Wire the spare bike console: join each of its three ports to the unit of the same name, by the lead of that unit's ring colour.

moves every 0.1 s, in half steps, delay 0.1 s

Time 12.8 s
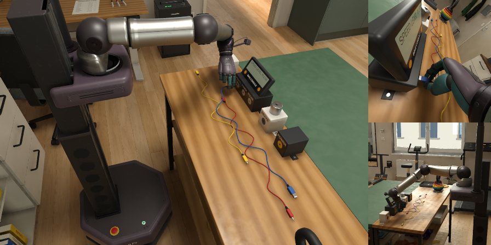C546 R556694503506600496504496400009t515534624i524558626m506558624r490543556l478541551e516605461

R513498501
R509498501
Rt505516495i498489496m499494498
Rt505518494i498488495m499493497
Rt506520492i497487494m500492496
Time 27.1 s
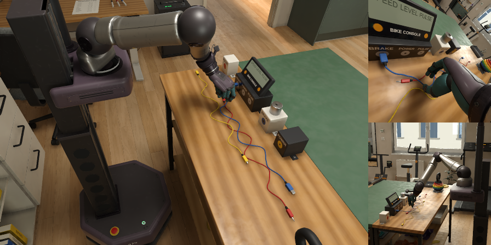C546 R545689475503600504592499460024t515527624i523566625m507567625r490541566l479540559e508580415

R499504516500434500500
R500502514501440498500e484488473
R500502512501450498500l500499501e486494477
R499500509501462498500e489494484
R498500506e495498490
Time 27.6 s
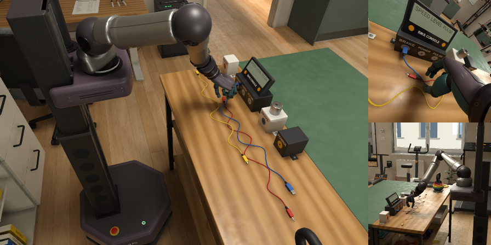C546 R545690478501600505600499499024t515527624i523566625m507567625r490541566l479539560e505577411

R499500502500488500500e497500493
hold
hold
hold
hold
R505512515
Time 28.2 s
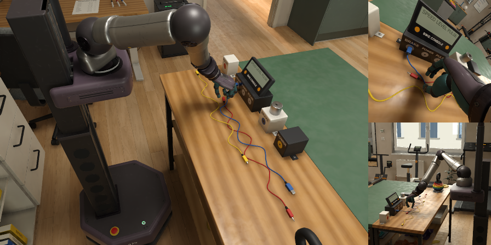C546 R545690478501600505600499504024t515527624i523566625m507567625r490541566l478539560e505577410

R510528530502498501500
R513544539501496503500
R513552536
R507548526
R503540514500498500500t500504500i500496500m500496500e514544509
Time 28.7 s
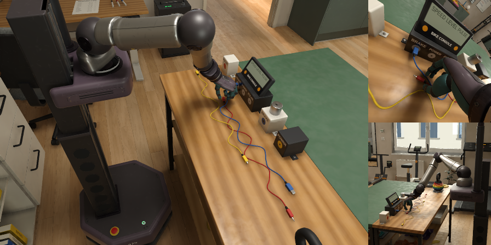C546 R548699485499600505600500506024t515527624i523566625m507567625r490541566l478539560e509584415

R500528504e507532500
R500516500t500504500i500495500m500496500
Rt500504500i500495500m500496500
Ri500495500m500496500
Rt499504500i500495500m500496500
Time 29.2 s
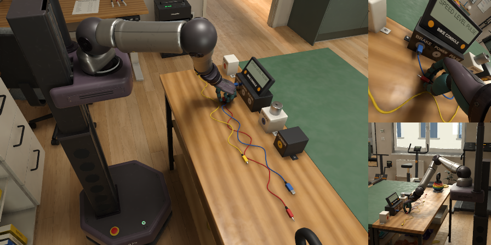C546 R548702485500600505600500507012t516533624i524559626m507560625r490541566l478539560e510588415

Rt499504500i500494500m500496500
Rt500499500i500497500m499495500
Ri500499499m499495500
Rm500494500
Rm500494500
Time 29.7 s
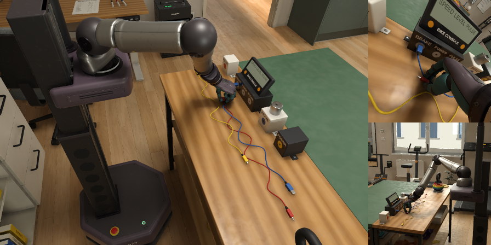C546 R548701485500600505600500507010t515531625i524557625m507555626r490541566l478539560e510588415

Rt500505499i500498500m500498499
Rt501514496i499494498m499494496r500500498l501501498
Rt502522492i498490496m499490494r500500497l501500497
Rt502524491i497489496m499488494l501500497
Rr500500497l501500497
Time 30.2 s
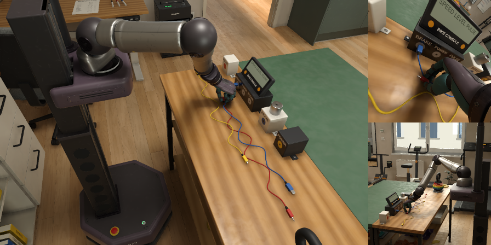C546 R548702485500600505600500507006t515534624i523556625m507555626r490540563l479539557e510588415

Rr500500497
Ri498488496l500500498
Rr500500497l500500498
hold
Rt502523491i498488495r500501497l500501498
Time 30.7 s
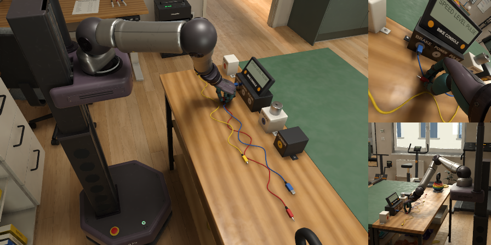C546 R548702485500600505600500507006t515534624i523556626m507555626r490540559l479539554e510588415

hold
hold
Rr500501498l500501499
R496494500
R495468497500502500500
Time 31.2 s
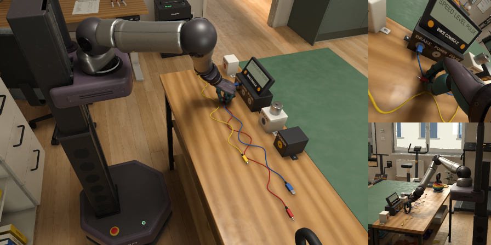C546 R548701485500600505600500507006t514534624i524555625m507556626r490542556l478541552e510588415

R495444492500510500500m498487494r499501499l500501499
R496438488500530500500
R495446485500550500500e497472512
R493458484500564500500
R492466479500570500500
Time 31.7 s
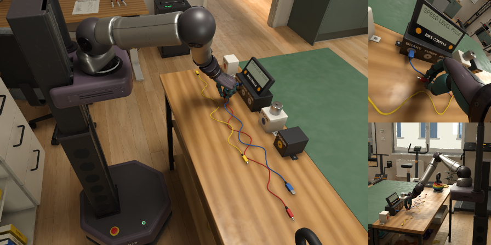C546 R547692483501600505599500484005t514535624i524555625m506554626r490543556l478542551e509581417

R491472473500572500500
R490478468500572500500e509506520
R489484465500570500500e509514515
R490492463500570500500
R488500462499570502500
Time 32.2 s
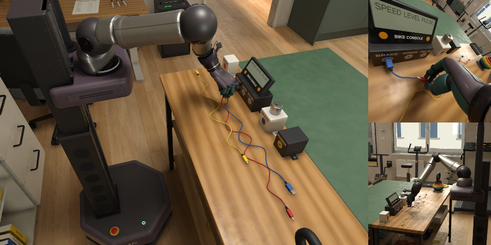C546 R546687476504600505576500435005t514535624i524555625m506555626r490543556l478542551e511582420

R490508463499572502500
R490514468500572500500
R490520468500570500500e511540512
R490524470500566500500e511544509
R493524474500560500500e510546506
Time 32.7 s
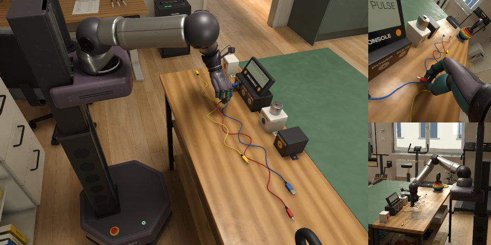C546 R544691469505600502536500407005t514535624i524555625m506555626r490543556l478542551e513588423

R494520480500548500500e507534507
R494516487500536500500e506526506
R495510492499522502500
hold
hold
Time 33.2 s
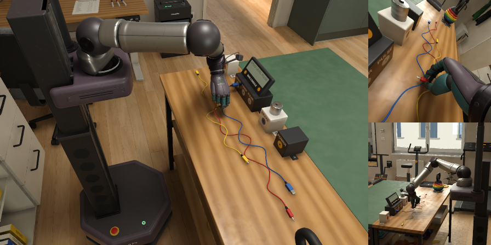C546 R543694467505600501516500401005t514535624i524555625m506555626r490543556l478542551e514593424

hold
R521498501
R543496506499502502500
R569496510
R581494513499504502500
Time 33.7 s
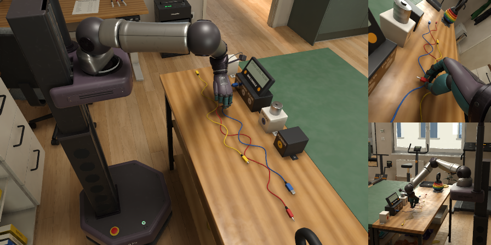C546 R551693468504600500515500401005t514535624i524555625m506555626r490543556l478542551e515594426

R580496515
R572496517
R557498515
R545498512
R531498508
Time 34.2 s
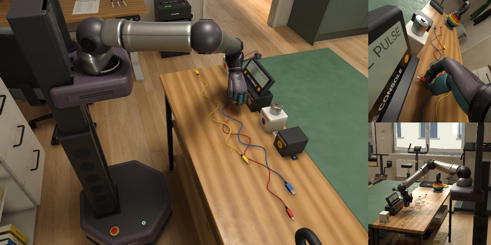C546 R563693471503600500514500401005t514535624i524555625m506555626r490543556l478542551e516597433

R523498505
R516498505
R514498504
hold
hold
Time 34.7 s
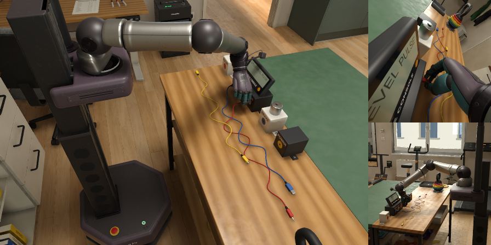C546 R567693472503600500514500401005t514535624i524555625m506555626r490543556l478542551e517598435

hold
hold
R503496502501502498500t505528489i497487494m500486492
R506496506500506500500t507540478i495480490m499479487r500500501l501500501
R511494509500508500500t508544474i495478488m497477485
R516494512501510498500r500501500
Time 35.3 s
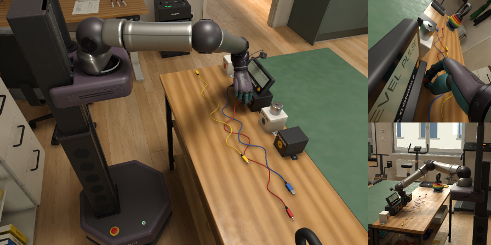C546 R568693473503600500512499401004t514535624i525554625m507555626r490542556l478542551e517599437

R519496514501510498500t508544473i494477488m497476485l500500499
R520496513501510498500i495476488
R522496514501508498500
R522496514502506497500
R522496514
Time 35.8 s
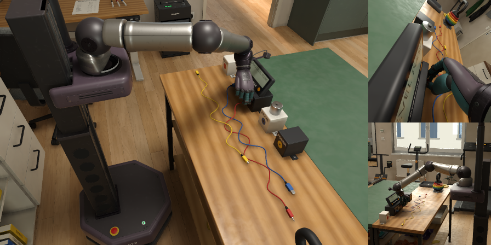C546 R569693474502600499505499400003t512538623i524556626m506557626r490543556l478542551e517601440

hold
hold
hold
R505496503e500502488
R492498495t507533483i496480491m499478488
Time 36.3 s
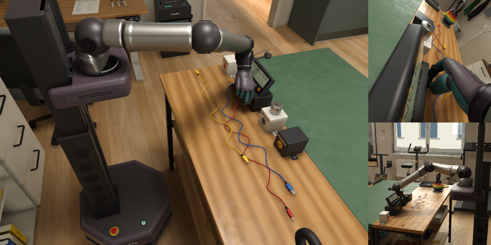C546 R569693474502600499504499400003t511539623i524556626m506558627r490543556l478542551e517602441

R490498494t502512496i499493498m500492497
Rt500499500i500501500m500501500
R494498498t500498500i501503500m500504500
Rt499496500i500505500m500505500
Rt501490500i500510499m500510499r500498503l500498504
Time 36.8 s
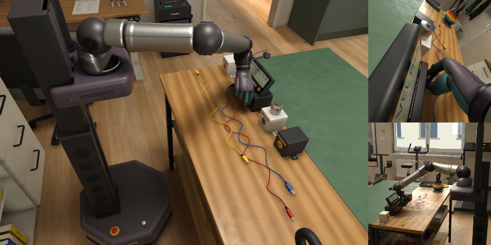C546 R569693474504600500505500400012t512534623i524561626m506562627r490543556l478542551e517601438

Rt502491501i500508499m500507499r500499503l500499503
Rt503495501i500504499m500503499r500498506l501498506
Rr500499504l501500503
Rl500500503
Rr500500502l500500502
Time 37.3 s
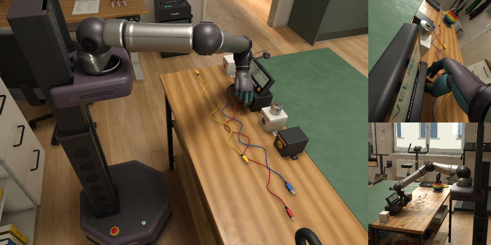C546 R569693473504600500504500400025t514527624i524567625m506567626r490541563l478540558e517601437

Rr500500502
Rr500500502
Rr500500502l501500501
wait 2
R487474506500498500500r500499501l500500501
R473454516500492500500
R458448537500474500500
R448460557500454500500
